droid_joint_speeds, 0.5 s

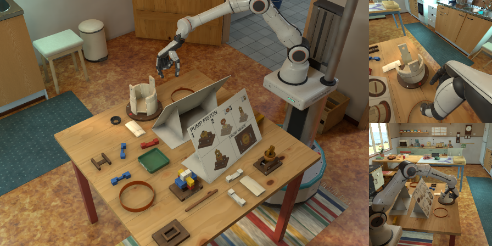R joints 49 37 82 20 46 -18, 616 -442 164, 20 46 -87, 60 -76 -26, 43, tips 21 22 177, 21 111 178, 9 62 105, -14 57 94, -30 55 85. Torso joints 535. Base. Camera 1686 1045 1464, -46 -58 -68, -78 62 0

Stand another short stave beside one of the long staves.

[-0.46, -0.30, -0.07, -0.82, 0.61, 0.67, 0.69, 0.000, 0.000, 0.000, 0.000, 0.000, 0.000, 0.000, 0.000, 0.000, 0.000, 0.000, 0.000, 0.000, 0.000, 0.000, 0.000, 0.000, 0.000, 0.000]
